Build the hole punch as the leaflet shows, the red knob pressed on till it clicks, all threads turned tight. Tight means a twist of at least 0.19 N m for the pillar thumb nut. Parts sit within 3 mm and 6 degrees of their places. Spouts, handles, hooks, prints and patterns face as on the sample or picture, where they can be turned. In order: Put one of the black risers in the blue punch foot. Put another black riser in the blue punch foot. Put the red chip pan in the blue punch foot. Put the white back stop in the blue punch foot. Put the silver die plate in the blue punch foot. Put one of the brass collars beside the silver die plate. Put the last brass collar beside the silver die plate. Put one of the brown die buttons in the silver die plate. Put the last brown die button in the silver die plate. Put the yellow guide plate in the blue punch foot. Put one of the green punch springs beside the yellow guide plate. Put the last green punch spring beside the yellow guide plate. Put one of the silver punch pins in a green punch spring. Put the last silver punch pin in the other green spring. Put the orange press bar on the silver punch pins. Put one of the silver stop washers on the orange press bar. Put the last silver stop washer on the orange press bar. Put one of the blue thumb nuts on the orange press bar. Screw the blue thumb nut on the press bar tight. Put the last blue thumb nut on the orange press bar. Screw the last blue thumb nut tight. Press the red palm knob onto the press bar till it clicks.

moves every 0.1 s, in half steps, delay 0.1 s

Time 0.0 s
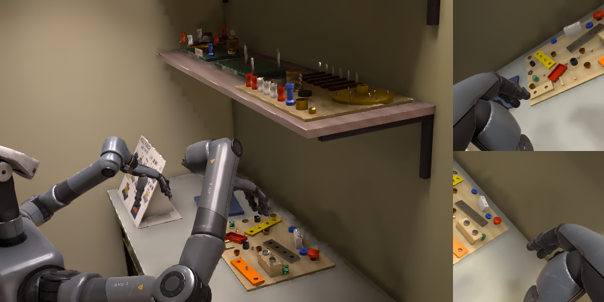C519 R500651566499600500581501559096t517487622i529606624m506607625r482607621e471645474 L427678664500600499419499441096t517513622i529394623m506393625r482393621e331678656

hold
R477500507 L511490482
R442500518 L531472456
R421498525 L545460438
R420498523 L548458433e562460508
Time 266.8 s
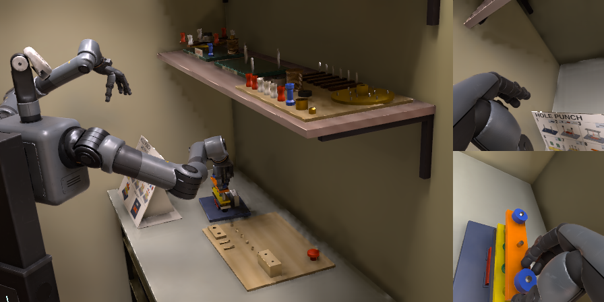C519 R483702742498600500524501597037t517520623i526574625m506574625r487540567e460650630 L385613775500600500451499413096t517513622i529394623m506393625r482393621e292606762

hold
Rt500505500i499494500m500494500
hold
Ri499494499m500494499
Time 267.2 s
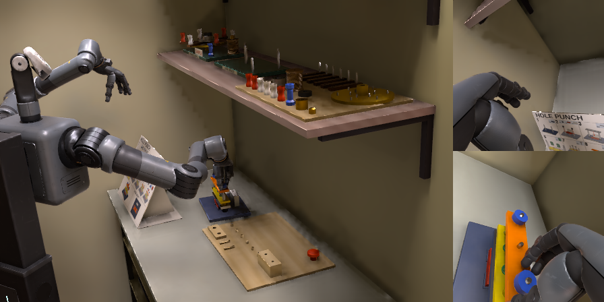C519 R482701742498600500524501597037t517520623i526573625m506574625r487540567e460650630 L385613775500600499451499413096t517513622i529394623m506393625r482393621e292606762

Rt500504500i499494499m500494499
Rt500504500i499494500m500494500
Rt500501500i500499500
Rt500505499i500499499m500498499
Rt502517495i500494497m500494496r500500497
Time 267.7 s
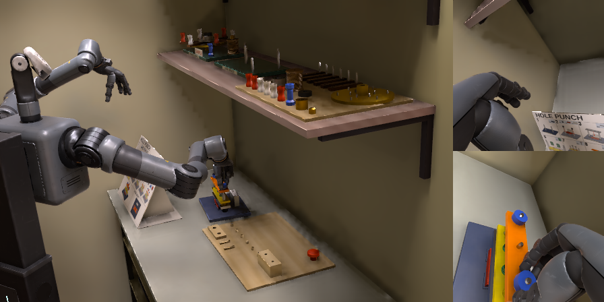C519 R482701742498600500524501597024t517525624i525566625m506565625r487540567e460650630 L385613775500600499451499413096t517513622i529394623m506393625r482393621e292606762

Rt503526491i499488496m500489494
Rt503527490i499487496m500488494r500500497
Rt503527491i499486496m500487495r500500497
Rr500500497
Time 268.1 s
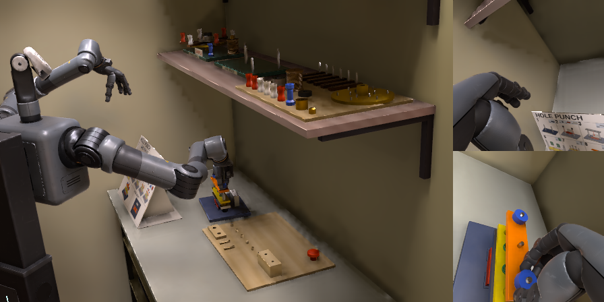C519 R482701742498600500524501597020t517528623i525565624m506565624r487540563e460650630 L385613775500600499451499413096t517513622i529394623m506393625r482393621e292606762

Rr500500497
Ri499487496r500500497
Rt502523492i499488496m500488495
R500500500500516500500t501518495i499491498m500491497r500501497
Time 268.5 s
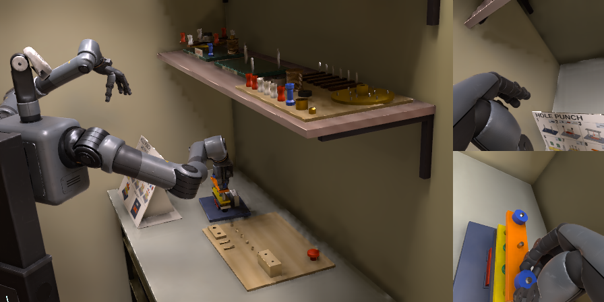C519 R482701742498600500524501597020t517528623i525565624m506565624r487540560e460650630 L385613775500600499451499413096t517513622i529394623m506393625r482393621e292606762

R500500500500544500500
R500500500498562499500
R500502500498568499500m500490496r500501499
R501502498500570500500
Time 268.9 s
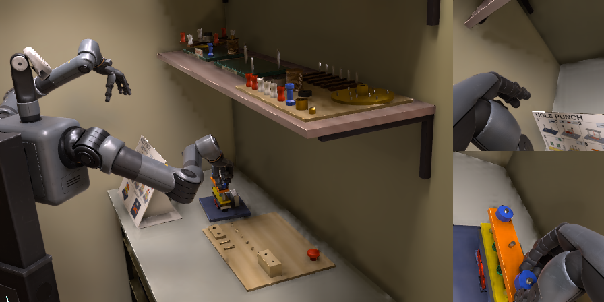C519 R482701742498600500556501583021t515527623i525564624m506565625r487541557e458654631 L385613775500600499451499413096t517513622i529394623m506393625r482393621e292606762

R501500498500570500500t505520494m500489495r500501499e484524535
R501502498500570500500t506523493i499490497m500487495
R501502496500568500500t507525491i499489496m500486494
R501500496498570499500t507527491i499489496m500485494
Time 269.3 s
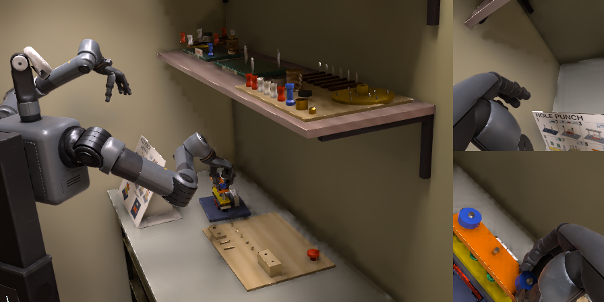C519 R482701743498600501590501543020t514528623i525563624m506566625r486542556e454660639 L385613775500600499451499413096t517513622i529394623m506393625r482393621e292606762

R501500496498570499500t508526491
R500500496498556499500
R500500494499528502500
R499500491499508502500 L500498494
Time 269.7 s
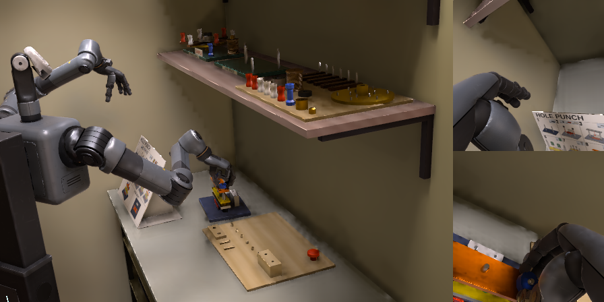C519 R483701743499600501600501502019t512528623i525561624m506567625r486542556e449664651 L385613776500600499451499413096t517513622i529394623m506393625r482393621e292606762

R499500491t511526491i499492497m500483493
hold
hold
R500500496 L499498497
hold
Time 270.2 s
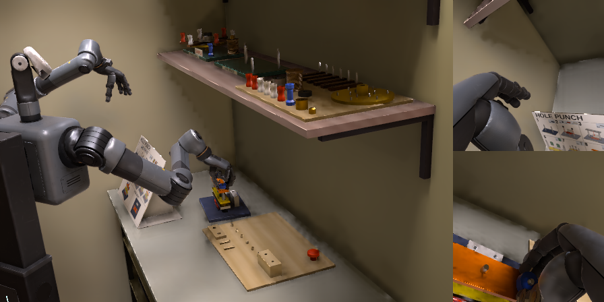C519 R483701743499600501600501501019t513528623i525561623m506567625r486542556e449664651 L385613775500600499451499413096t517513622i529394623m506393625r482393621e292606762

Rt506514497i500496499m500491497 L499498497
R501502496t499500500i500501500m500499500
Rt500499500m500501500
R500502500t500499500i500502500m500502500 L498500499
R500494500t501499500i500502500m500502500
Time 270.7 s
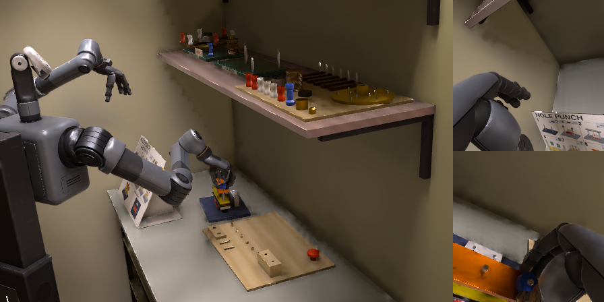C519 R483701742499600501600501500023t512526623i525563624m506568625r486542556e449664651 L385613775500600499451499413096t517513622i529394623m506393625r482393621e292606762

R501480498t501498500i500503500m500503500
R509468488500498500500t503492500i501510501m500508500r500499504e515486489
R520462471500494500500t504488500i501514501m500510500r500498506
R537472450500492500500t503491500m500507500r500498508
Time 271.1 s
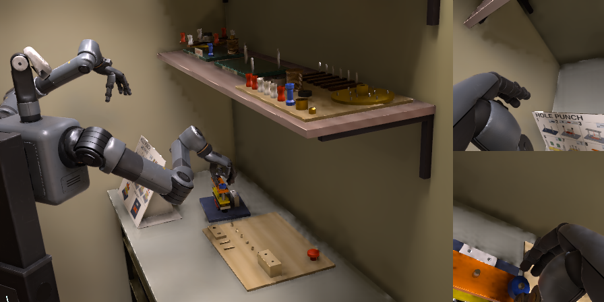C519 R484698741499600501600501501030t513523623i525567624m506572625r487542557e450663650 L385613775500600499451499413096t517513622i529394623m506393625r482393621e292606762

R554490429500490500500t502496500
R563504417500488500500r500500504
R564512414500488500500
R564516414500488500500r500500502e508478410
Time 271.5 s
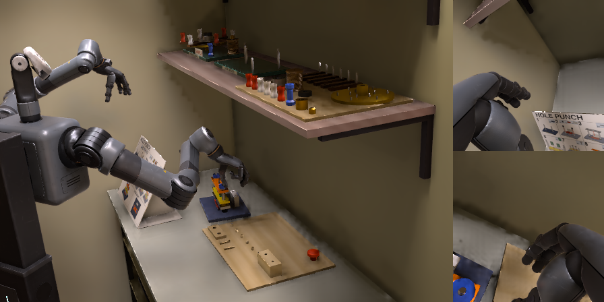C519 R496695725499600501600501509047t516515623i526578625m506579625r487540565e454661636 L385613775500600499451499413096t517513622i529394623m506393625r482393621e292606762

R564516416500488500500e506472414
R562516415500488500500
R563518413500488500500
R565516412500488500500 L501498498
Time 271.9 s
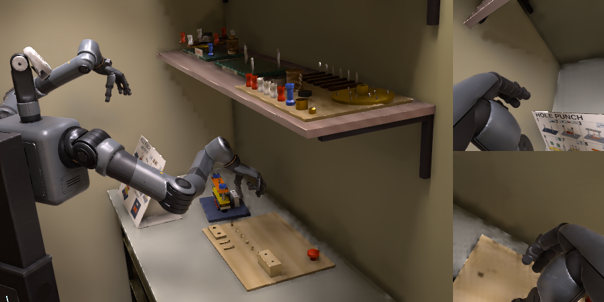C519 R510699706498600501598502519047t517515623i526579625m506579625r487540567e455656617 L385613775500600499451499413096t517513622i529394623m506393625r482393621e292606762

R565516412500488500500
R565516412500488500500
R564516414500488500500e492472456 L500500500
R564516416500488500500e495472464
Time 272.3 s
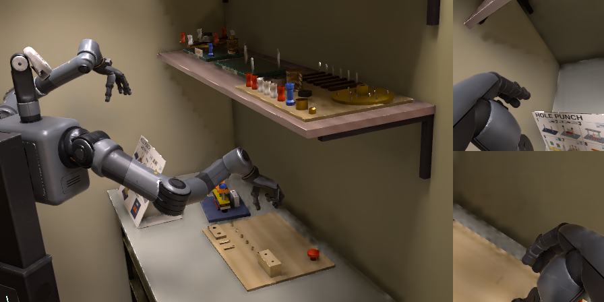C519 R525703686498600501596502528047t517515623i526579625m506579625r487540567e453650604 L385613775500600499451499413096t517513622i529394623m506393625r482393621e292606762

R564518414500488500500e495476470
R564518416501488498500e497480480
R564516414501488498500
R563518413498488499500
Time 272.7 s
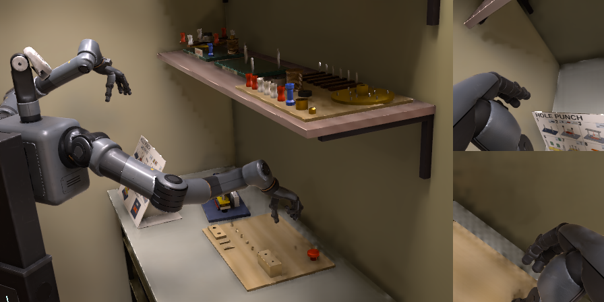C519 R539707667498600502593501537047t517515623i526579625m506579625r487540567e452645597 L385613775500600499451499413096t517513622i529394623m506393625r482393621e292606762

R564518414498488499500
R559522422500490500500
R551532432500492500500
R536536452499494497500
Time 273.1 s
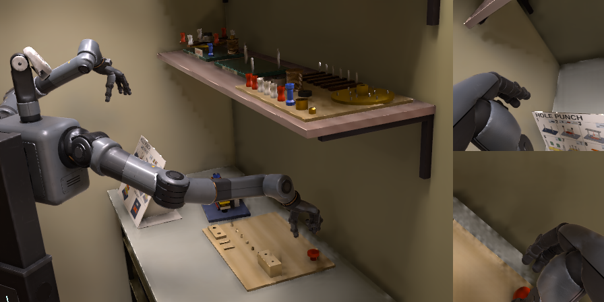C519 R553712649498600502590502544047t517515623i526579625m506579625r487540567e453643598 L385613775500600500451499413096t517513622i529394623m506393625r482393621e292606762

R519534475499496497500
R506522490
hold
hold
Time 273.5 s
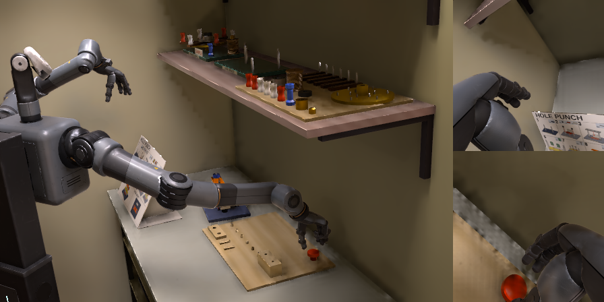C519 R557718644498600501588501547047t517515623i526579625m506579625r487540567e455646604 L385613775500600499451499413096t517513622i529394623m506393625r482393621e292606762

hold
R500500500
R500506500
R500514500
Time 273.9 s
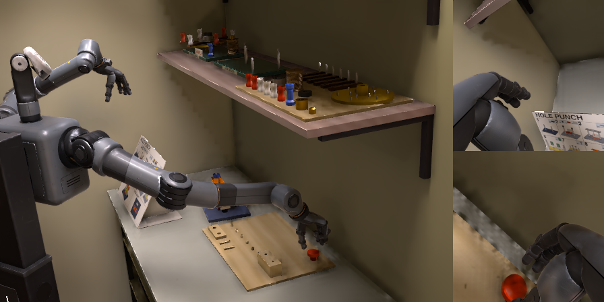C519 R557718644499600501588501547047t517515623i526579625m506579625r487540567e455646604 L385613775500600499451499413096t517513622i529394623m506393625r482393621e292606762

R500522500499498502500
R501532498
R500532500500500500500
R500524500
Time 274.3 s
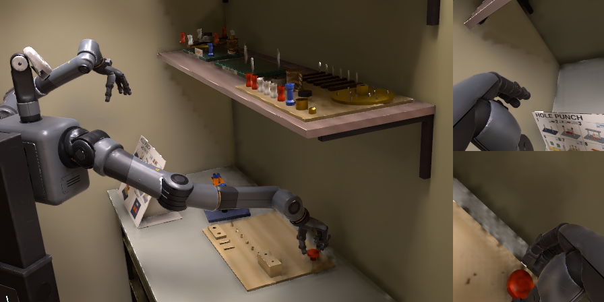C519 R557724644498600501588502547047t517515623i526579625m506579625r487540567e455648607 L385613775500600499451499413096t517513622i529394623m506393625r482393621e292606762

R500514500
hold
hold
hold
Rt500505500i500495500m500494499
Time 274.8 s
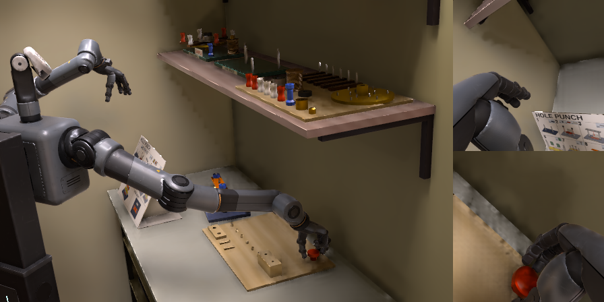C519 R557726644498600501588501547047t517515623i526579625m506579625r487540567e455650609 L385613775500600499451499413096t517513622i529394623m506393625r482393621e292606762

hold
Rt500505500i500495500m500494500
Rt500504500i500495500m500495500
Rt500504500i500495500m500495500
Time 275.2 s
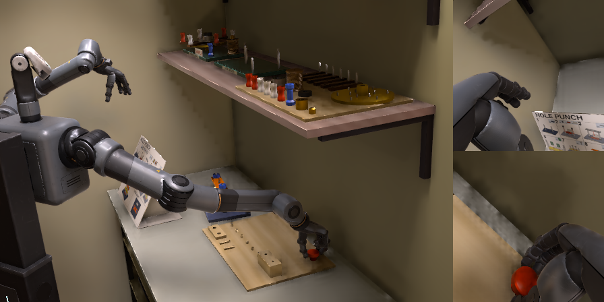C519 R557726644498600501588501547037t517519623i526573625m506573625r487540567e455650609 L385613775500600499451499413096t517513622i529394623m506393625r482393621e292606762

Rt500504500i500495500m500495500
Rt501500500i500499500m500499500
Rt501505499i500498499m500498499r500500499
Rt501511498i500496499m500496498r500500497
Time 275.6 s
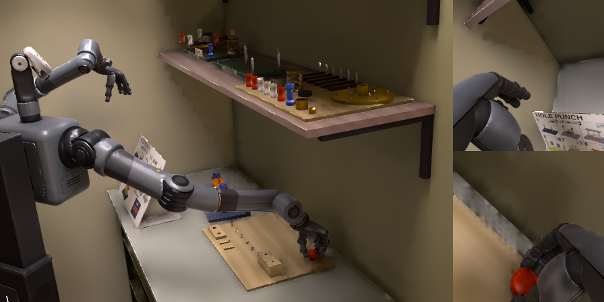C519 R557726644498600501588501547034t517519624i526570625m506570625r487540567e455650609 L385613775500600499451499413096t517513622i529394623m506393625r482393621e292606762

Rt501514498i500494499m500494498
R499494502t500513498r500500497
R497484503t500513497i499493498m500493498r500500497
R492472510r500500497
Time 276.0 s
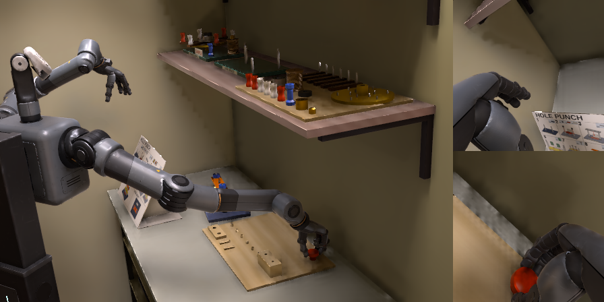C519 R557725644498600501588501547032t517522624i526570625m506570625r487540563e455650609 L385613775500600499451499413096t517513622i529394623m506393625r482393621e292606762

R483462521500498500500r500500497
R470456544r500500497
R455458564500498500500
R446466575500496500500t502513498r500501498
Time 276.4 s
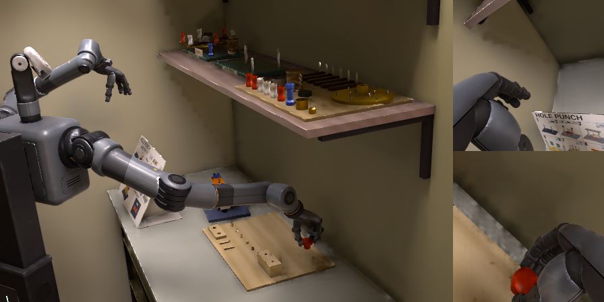C519 R552717651498600501588501548031t516522623i526570624m506570625r487540559e454647602 L385613775500600499451499413096t517513622i529394623m506393625r482393621e292606762

R443470583
R443474585501496503500
R441476584501496503500r500501498e502496501
R441476582500496500500
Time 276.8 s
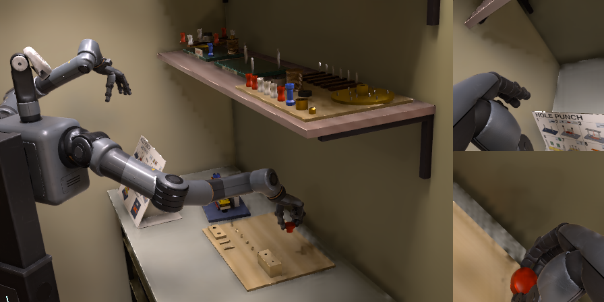C519 R541711667498600501586502550031t517521624i526570624m506569625r487541558e452645598 L385613775500600499451499413096t517513622i529394623m506393625r482393621e292606762

R441476582500496500500
R443476583502496501500
R443474585502496501500
R443474585500496500500
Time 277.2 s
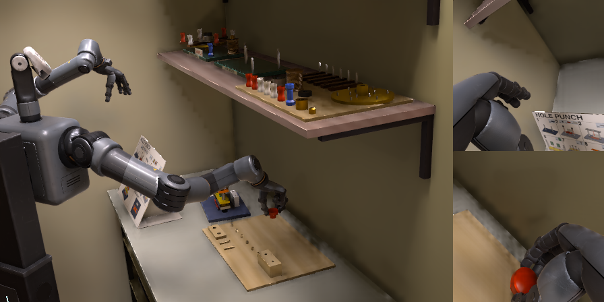C519 R526705688498600501585501553031t517521624i526570624m506569625r487542556e453646601 L385613775500600500451499413096t517513622i529394623m506393625r482393621e292606762

R441476582499496502500
R441476584499496502500
R443474583500496500500
R443474585502496501500
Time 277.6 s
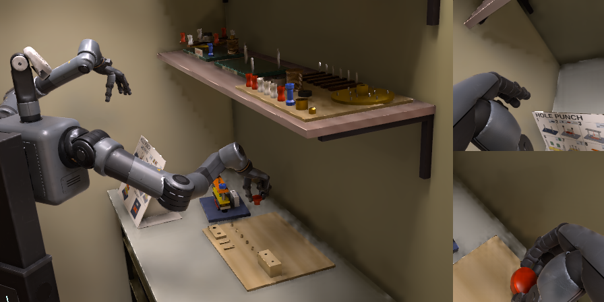C519 R513700706497600500583502555031t517521624i526570624m506569625r487542556e455650609 L385613775500600500451499413096t517513622i529394623m506393625r482393621e292606762

R443476585502496501500
R441476584500496500500
R441476582500496500500
R443476583500496500500e506506567
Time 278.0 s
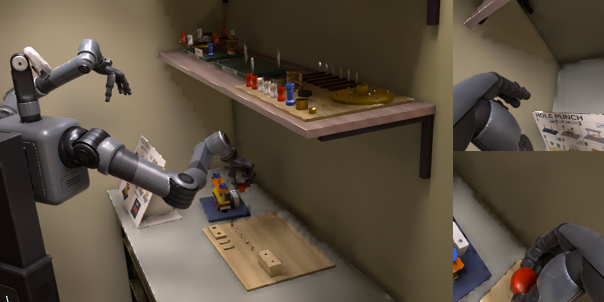C519 R500694725497600500582502558031t517521624i526570624m506569625r487542556e457654621 L385613775500600500451499413096t517513622i529394623m506393625r482393621e292606762

R443478585500496500500
R443478585500496500500 L500500500
R441482584502496501500
R446492575502496501500
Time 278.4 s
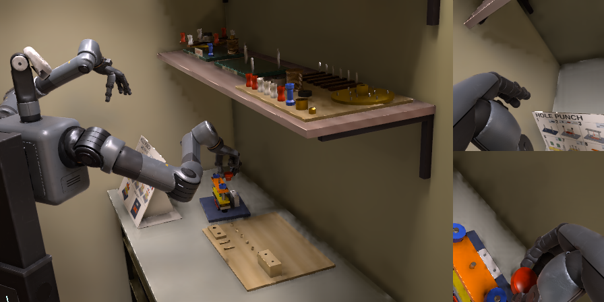C519 R487689744498600500580502560031t517521624i526570624m506569625r487542556e457655637 L385613775500600500451499413096t517513622i529394623m506393625r482393621e292606762

R456508562500496500500
R470520542
R485524522
R495520507
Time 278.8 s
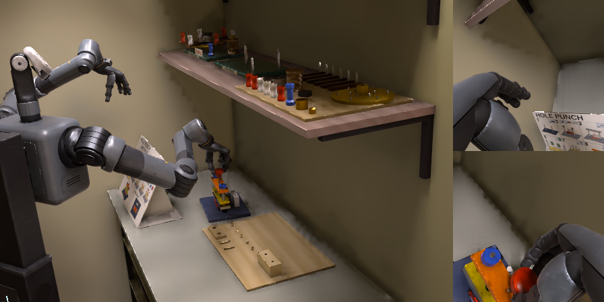C519 R479692756498600500578502562031t517521624i526570624m506569625r487542556e454657650 L385613775500600499451499413096t517513622i529394623m506393625r482393621e292606762

R500510500
hold
hold
hold
R501506498498500499500
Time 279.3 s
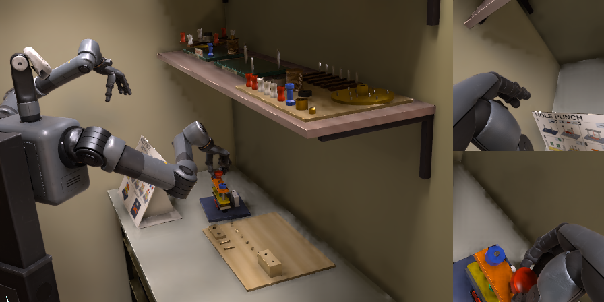C519 R479694757498600500578502562031t517521624i526570624m506569625r487542556e453658651 L385613775500600499451499413096t517513622i529394623m506393625r482393621e292606762

R501512498496500499500
R501512498
R500512500
R500514500t500514497i500494499r500501500
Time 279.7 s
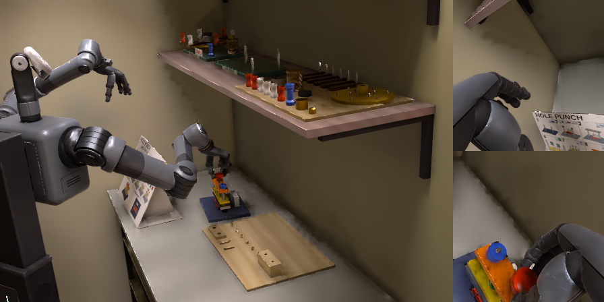C519 R479696756498600499578502562031t517521624i526570624m506569625r487542556e453659651 L385613775500600499451499413096t517513622i529394623m506393625r482393621e292606762

R500512500
R500508500
hold
hold
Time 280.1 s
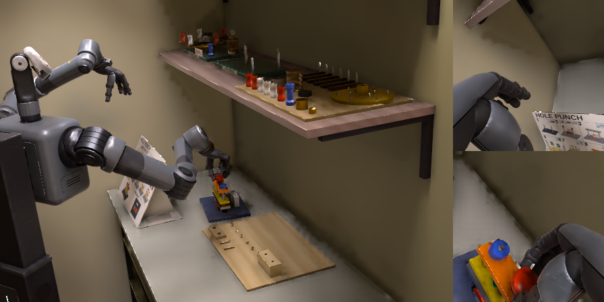C519 R479698756498600499578502562031t516522623i526570624m506570625r486543556e452659651 L385613775500600499451499413096t517513622i529394623m506393625r482393621e292606762

R501508498t502517496i500492499m500491497
R501518498t503528492i499487497m500486495r500500501
R499526497497500501500t504535487i499483495m500483493
R499534497t505536487m500483493
R501544498t505536487i499482495m500482493
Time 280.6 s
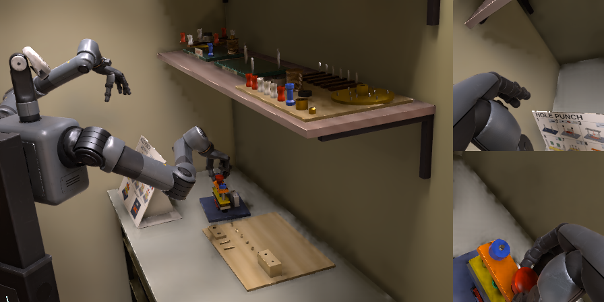C519 R479699756499600499578501562030t516522623i526569624m506569624r486543557e452660651 L385612775500600500451500413096t517513622i529394623m506393625r482393621e292606762

R501550498r500500499
R501550498497500503500
hold
R500548500e500504496 L509504510
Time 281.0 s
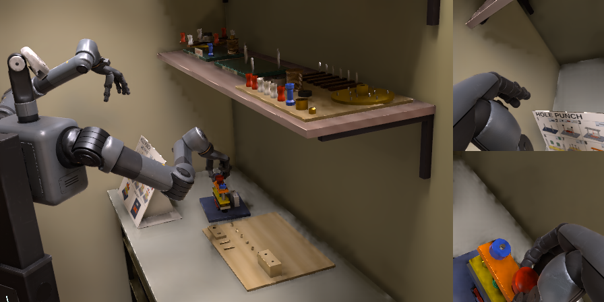C519 R479699756500600500578500562030t515522623i525569624m506569624r486543557e452660651 L384612774500600500451500413096t517513622i529394623m506393625r482393621e292606762

L509504510
hold
R500546500t505535488m500483494
R500534500t505532490i499484496m500484495
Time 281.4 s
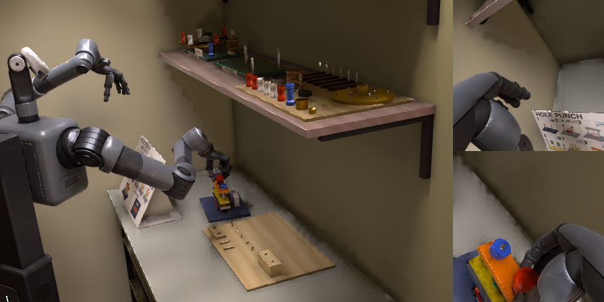C519 R479699756500600500579500562030t515522623i525568624m506569624r486543556e453659651 L384612774500600500451500413096t517513622i529394623m506393625r482393621e292606762

R500518500t504531490i499485496m500485495
R500504500t504530491
R500490500t504529491i499486496m500486495
R498488499t504528492
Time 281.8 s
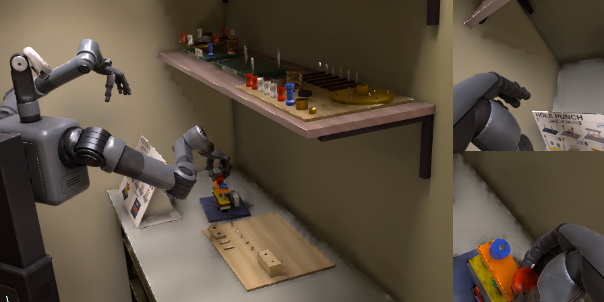C519 R479699756498600498579503562030t515522623i525569624m506569624r486543556e453659651 L385613775500600499451499413096t517513622i529394623m506393625r482393621e292606762

R499490497
L499498497
Rt503527492m500486495 L499500497
R500494500
R500498500
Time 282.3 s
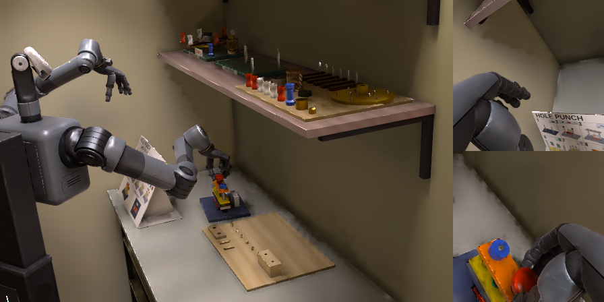C519 R479698756498600498578503562030t516522623i525569624m506569624r486543556e453659651 L386613775500600499451499413096t517513622i529394623m506393625r482393621e292606762

R498502499
hold
hold
hold
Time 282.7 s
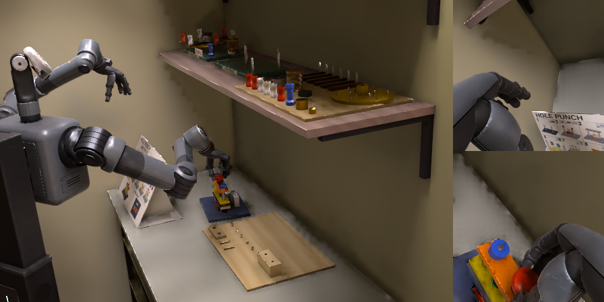C519 R479698756498600498578503562030t516522623i525569624m506569624r486543556e453659651 L385613775500600499451499413096t517513622i529394623m506393625r482393621e292606762

R500504500t501514497i499493498m500493498
R498508499t500501500i500499500m500499500
Rt500499500i500501500m500501500
R498504499t500499500i500502500m500502500
